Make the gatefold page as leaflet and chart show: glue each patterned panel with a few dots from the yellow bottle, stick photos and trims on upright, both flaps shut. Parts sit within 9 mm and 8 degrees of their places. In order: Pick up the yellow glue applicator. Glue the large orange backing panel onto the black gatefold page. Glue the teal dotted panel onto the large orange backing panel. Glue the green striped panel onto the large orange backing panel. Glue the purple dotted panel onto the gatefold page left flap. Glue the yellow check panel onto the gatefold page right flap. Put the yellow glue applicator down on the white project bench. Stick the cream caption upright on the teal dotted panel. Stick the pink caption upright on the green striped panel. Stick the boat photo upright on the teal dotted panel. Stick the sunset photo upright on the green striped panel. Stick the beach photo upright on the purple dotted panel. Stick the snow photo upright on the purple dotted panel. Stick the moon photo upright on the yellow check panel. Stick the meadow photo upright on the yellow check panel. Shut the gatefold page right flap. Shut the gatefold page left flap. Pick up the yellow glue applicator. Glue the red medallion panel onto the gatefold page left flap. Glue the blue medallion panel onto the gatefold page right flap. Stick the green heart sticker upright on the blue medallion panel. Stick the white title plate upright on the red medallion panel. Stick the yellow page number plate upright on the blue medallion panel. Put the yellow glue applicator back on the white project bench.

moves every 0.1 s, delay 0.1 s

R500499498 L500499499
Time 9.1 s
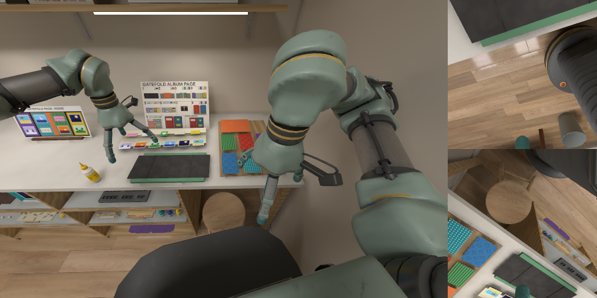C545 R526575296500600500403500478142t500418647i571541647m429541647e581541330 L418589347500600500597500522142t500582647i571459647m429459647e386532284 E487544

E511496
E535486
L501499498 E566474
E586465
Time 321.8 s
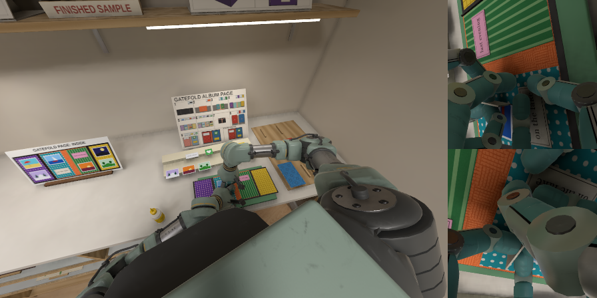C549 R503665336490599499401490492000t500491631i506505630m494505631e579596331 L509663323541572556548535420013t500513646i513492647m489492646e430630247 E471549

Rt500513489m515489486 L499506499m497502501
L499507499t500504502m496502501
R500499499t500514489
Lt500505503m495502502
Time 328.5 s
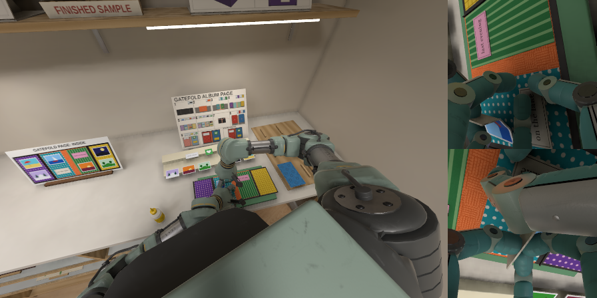C549 R501660336490599499401490492000t500491631i505505631m494505631e576594334 L510662323542571557548536420014t500515646i513492647m487493647e430631247 E471549

Lt500507503m479494506
hold
hold
R499497500
R498496500500499500500 Lt500507503
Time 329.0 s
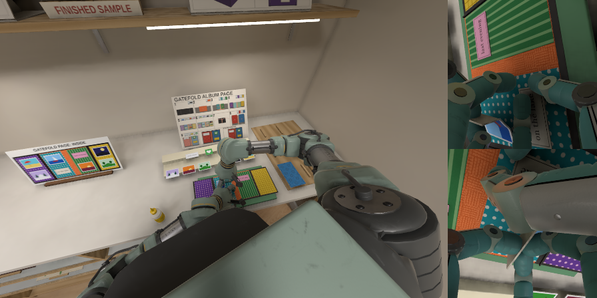C549 R501659336490599499401490492000t500491631i505505631m494505631e576594334 L510662323542571557548536420014t500515647i513492647m487492647e430631247 E471549

R497495501500497500500
R497496502500495500500 Lm479494505
R497498504500494500500
R498499505500493500500 Lt500506503
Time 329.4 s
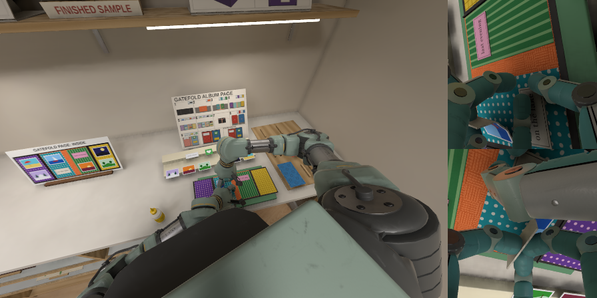C549 R500658337490599498401490487000t500491631i505505631m494505631e575593335 L510662323542571557548536420014t500515647i513492647m487492647e430631247 E471549

R498499505500493500500
R498499504500493500500
R498499503500495500500 Lt500507502m479496505
R498500502500497500500
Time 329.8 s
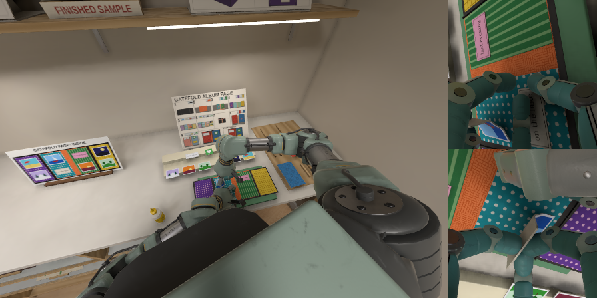C549 R499658338490599497403490479000t500491631i505505631m494505631e574593335 L510662323542571557548536420014t500514647i513492647m487491647e430630248 E471549

hold
R500499500501499500500
hold
Lm479496506
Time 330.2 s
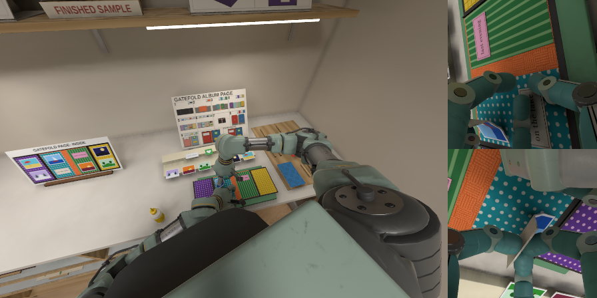C549 R499658339490599498403490477000t500491631i505505631m494505631e574593335 L510662323542571557548536420015t500515646i513492647m487492646e430631247 E471549

hold
Lm478497506
hold
L498505499
L498499499
